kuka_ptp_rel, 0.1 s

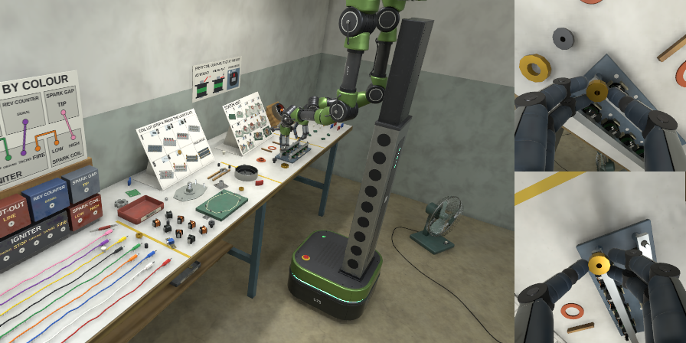R joints -18 -10 86 -28 -44 -135, 429 -147 67, -1 0 -100, -97 23 1, 20, tips 0 -21 146, 12 17 146, -12 15 147. L joints -17 -8 84 27 -44 136, 423 80 68, 0 1 -100, 68 -73 -1, 20, tips 0 17 146, 12 -23 147, -12 -18 147. Torso joints 844. Base. Camera -473 1907 914, 44 -78 -45, -84 -53 9

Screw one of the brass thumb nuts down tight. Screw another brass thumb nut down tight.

R: PTP_REL {A1 -1.11, A2 1.66, A3 -1.70, A4 -2.11, A5 -8.01, A6 11.48}
R: GRIP(3.5)
R: SET_middle({middle_x 0.0, middle_y -1.5, middle_z 0.0})
L: PTP_REL {A1 1.21, A2 1.95, A3 -2.19, A4 2.51, A5 -8.20, A6 -11.72}
L: GRIP(4.0)
L: SET_thumb({thumb_x 0.0, thumb_y -3.1, thumb_z -0.7})
L: SET_index({index_x 0.0, index_y 2.7, index_z -0.6})
L: SET_middle({middle_x 0.0, middle_y 2.8, middle_z -0.9})
